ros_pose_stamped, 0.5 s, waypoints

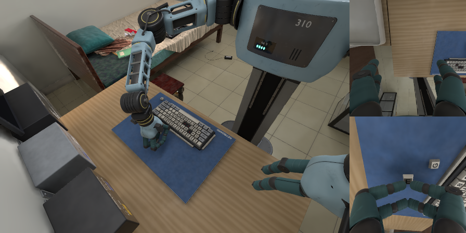R 527 -183 40, -7 25 -97, -97 -26 0, 5, tips 19 -10 109, 19 11 110, -19 6 108, -19 -6 108. L 524 211 296, 0 0 -100, 0 -100 0, 112, tips 19 66 131, 19 -66 131, -19 -66 131, -19 66 131. Base. Camera 682 110 606, -40 -47 -79, -68 73 -9
right_pose: {position: {x: 0.5267, y: -0.1829, z: 0.0399}, orientation: {x: -0.788, y: 0.602, z: 0.102, w: 0.079}}
right_gripper: {position: 0.0050}
right_thumb: {thumb_x: 0.0186, thumb_y: -0.0099, thumb_z: 0.1093}
right_index: {index_x: 0.0186, index_y: 0.0113, index_z: 0.1095}
right_middle: {middle_x: -0.0186, middle_y: 0.0059, middle_z: 0.1076}
right_ring: {ring_x: -0.0186, ring_y: -0.0062, ring_z: 0.1076}
left_pose: {position: {x: 0.5237, y: 0.2115, z: 0.2960}, orientation: {x: -1.000, y: 0.000, z: 0.002, w: 0.000}}
left_gripper: {position: 0.1117}
left_thumb: {thumb_x: 0.0186, thumb_y: 0.0661, thumb_z: 0.1310}
left_index: {index_x: 0.0186, index_y: -0.0661, index_z: 0.1310}
left_middle: {middle_x: -0.0186, middle_y: -0.0661, middle_z: 0.1310}
left_ring: {ring_x: -0.0186, ring_y: 0.0661, ring_z: 0.1310}
base: {forward: 0.0000, left: 0.0000, turn_left: 0.000}

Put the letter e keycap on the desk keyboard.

right_pose: {position: {x: 0.4133, y: -0.1402, z: 0.0492}, orientation: {x: -0.981, y: 0.143, z: 0.127, w: 0.019}}
right_gripper: {position: 0.0006}
right_thumb: {thumb_x: 0.0185, thumb_y: -0.0056, thumb_z: 0.1063}
right_index: {index_x: 0.0186, index_y: 0.0042, index_z: 0.1045}
right_middle: {middle_x: -0.0186, middle_y: 0.0027, middle_z: 0.1052}
right_ring: {ring_x: -0.0186, ring_y: -0.0032, ring_z: 0.1054}
left_pose: {position: {x: 0.5236, y: 0.2115, z: 0.2961}, orientation: {x: -1.000, y: 0.000, z: 0.002, w: 0.000}}
base: {forward: 0.0000, left: -0.0001, turn_left: 0.000}
